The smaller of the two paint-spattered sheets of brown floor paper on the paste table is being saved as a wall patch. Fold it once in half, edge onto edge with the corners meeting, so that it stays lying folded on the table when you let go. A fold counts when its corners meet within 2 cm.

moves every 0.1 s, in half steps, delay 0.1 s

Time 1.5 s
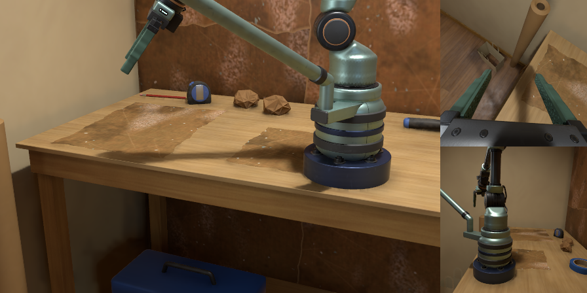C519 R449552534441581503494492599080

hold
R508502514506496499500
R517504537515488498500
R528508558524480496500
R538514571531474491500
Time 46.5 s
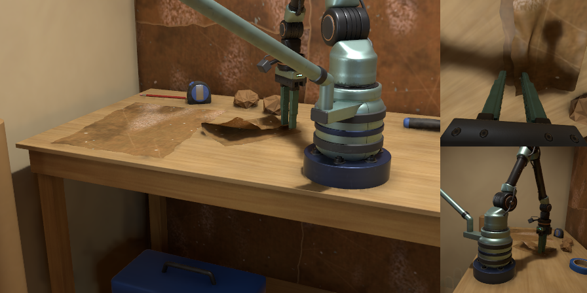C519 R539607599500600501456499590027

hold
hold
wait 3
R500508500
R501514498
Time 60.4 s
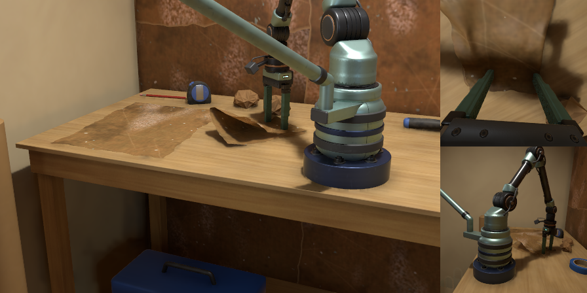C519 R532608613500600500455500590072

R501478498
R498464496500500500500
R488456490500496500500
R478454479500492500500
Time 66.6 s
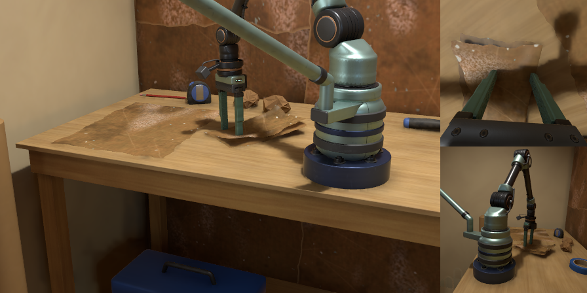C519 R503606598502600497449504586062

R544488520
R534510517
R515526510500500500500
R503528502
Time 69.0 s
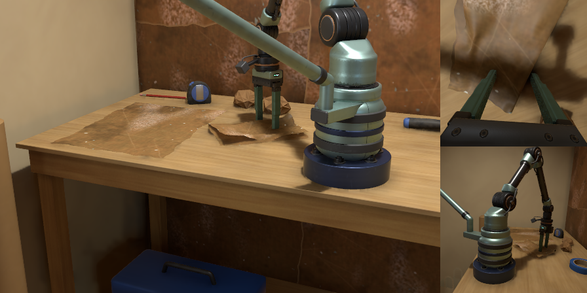C519 R527604611502600496449504586063

R557482533
R545512526
R520530513500500500500
R504536505
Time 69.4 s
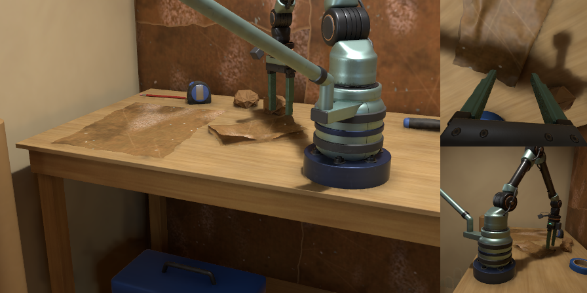C519 R536601616501600496449504586063

R500536500
R500528500
R500520500
R500508500
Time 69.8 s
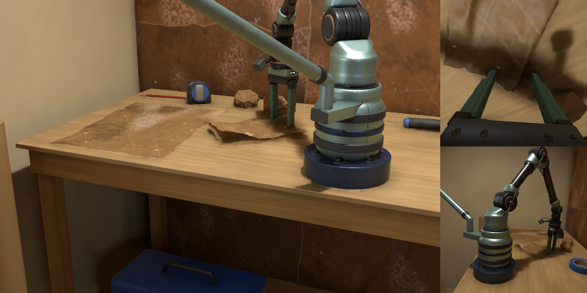C519 R536608616501600496449504586062

R498502499
R499482494500500500500
R494462487504500500500
R477452469506500502500
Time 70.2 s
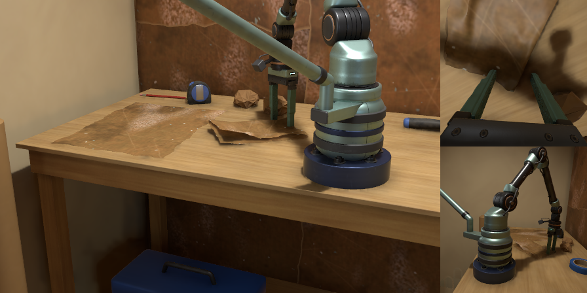C519 R536605616501600497449503586063

R463458450508500503500
R457474445506500502500
R456490449503500502500
R473498469
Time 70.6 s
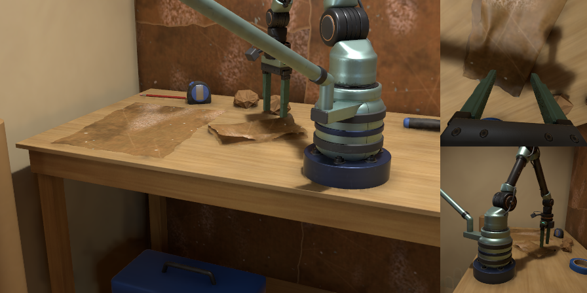C519 R527598604499600503449497586063

hold
hold
R500500500
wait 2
R483514478492530497467
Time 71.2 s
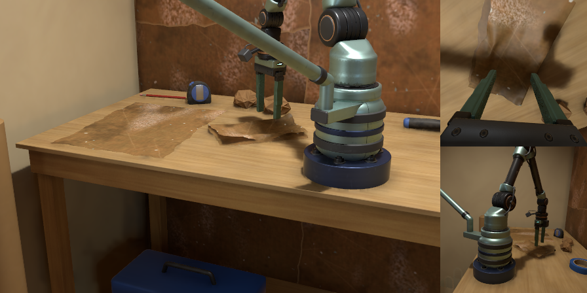C519 R526598603499600503449497586063

R472530459488556493460
R478538472488542493460
R492538495492516495463
R499532502495502497500
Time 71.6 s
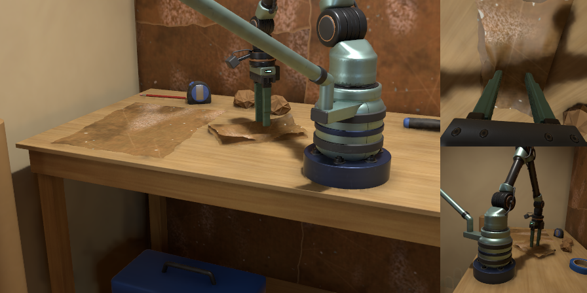C519 R521605597503600494474506596023

R502526501498500499507
R502516497
R504508490502500501523
R505510489503500502500
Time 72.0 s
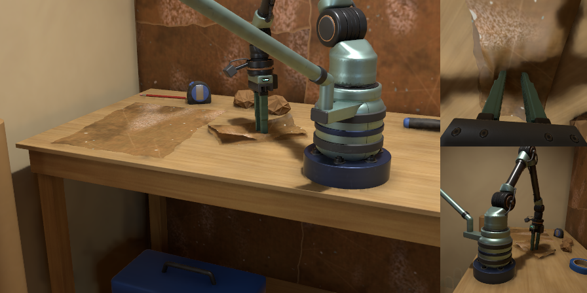C519 R522607597503600494474507596040

R504510486503500502512
R506510483502498501500
R505510484502498501500
R505510484502498501500
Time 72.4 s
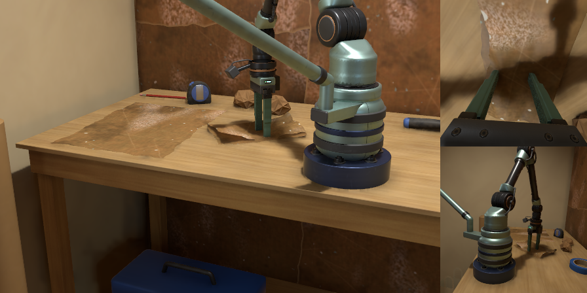C519 R522608595500600499474501597054

R505510489505500503500
R504510493
hold
hold
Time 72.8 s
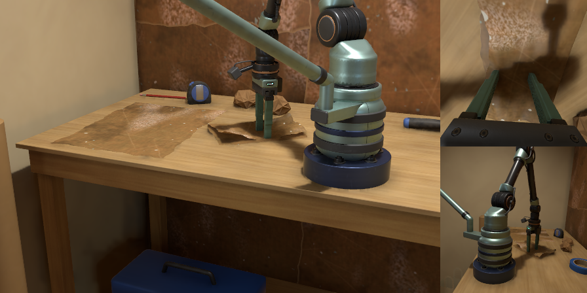C519 R522608594499600502474498597053

hold
hold
R503502495
R503490495500498500506
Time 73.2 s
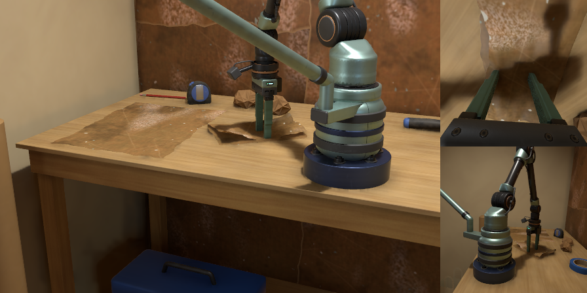C519 R522608594499600501474499597053

R501472498
R500454500502500501512
R500444500
R499438497500500500506
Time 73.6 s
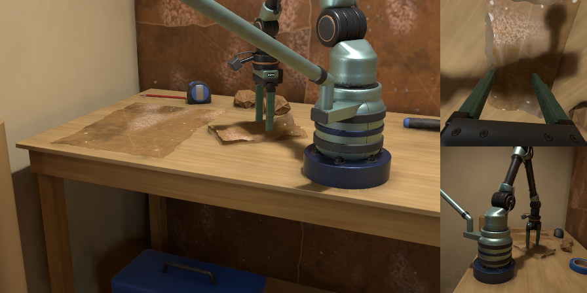C519 R523599594499600502474498597066

R491440487
R481446474500500500506
R470452457
R462454448502500501500
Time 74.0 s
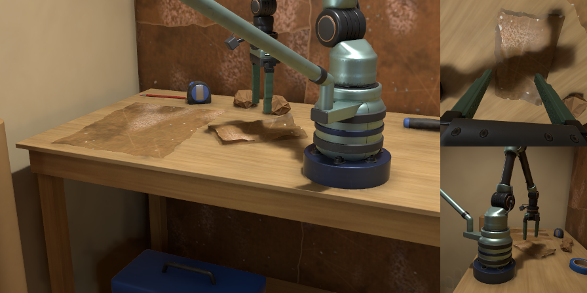C519 R517586587498600502474498596078

R464464449
R470474457
R483486475500500500500
hold
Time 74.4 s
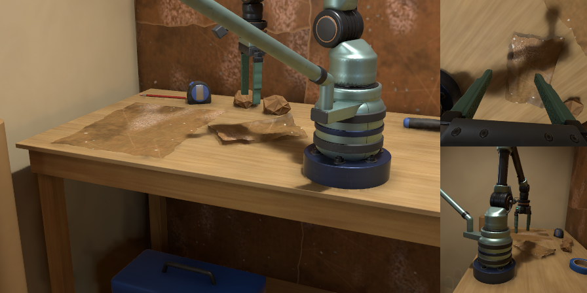C519 R512581579498600503474497596078

hold
hold
hold
hold
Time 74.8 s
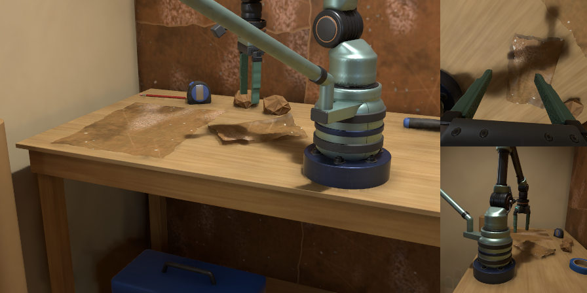C519 R512581579498600503474497596078

hold
hold
hold
hold
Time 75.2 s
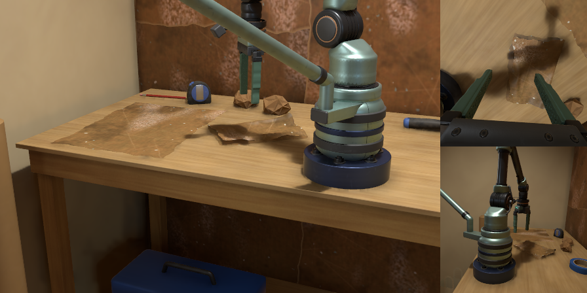C519 R512581579498600503474497596078

done
